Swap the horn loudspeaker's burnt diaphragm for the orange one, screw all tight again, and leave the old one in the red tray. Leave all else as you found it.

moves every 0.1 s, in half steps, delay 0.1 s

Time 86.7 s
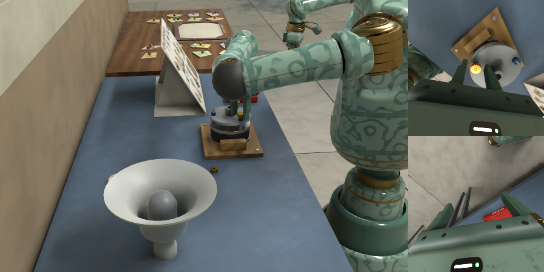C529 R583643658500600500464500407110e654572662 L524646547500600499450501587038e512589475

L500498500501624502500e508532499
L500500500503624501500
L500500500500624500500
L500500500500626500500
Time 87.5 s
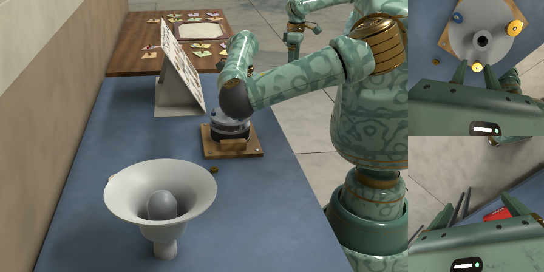C529 R583643658500600500464500407110e654571662 L524646547500600500596500529038e517601475

L500500500500624500500
L500500500500624500500
L502500499502624499500e517534506
L502500499502606499462
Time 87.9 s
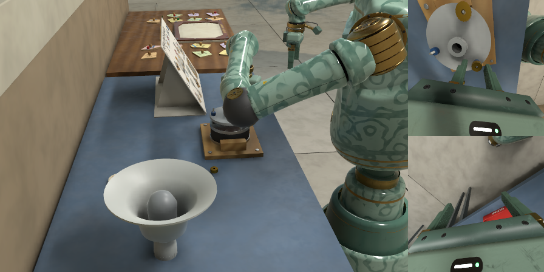C529 R583643658500600500464500407110e654572662 L524646547500600500582500443038e519607476

L500500500500560500500
hold
hold
L502500499500480500500
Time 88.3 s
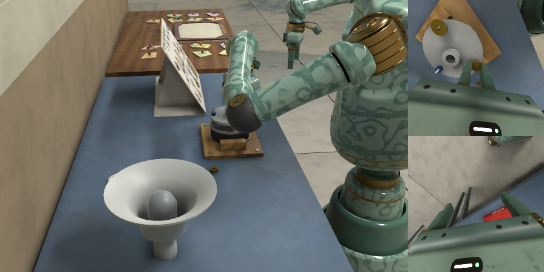C529 R583643658500600500464500407110e654572662 L524646547500600500564500423020e520609476

L502498499500436500500
L502498499500396500500e488476496
L500498500500378500500
L500498500500374500500
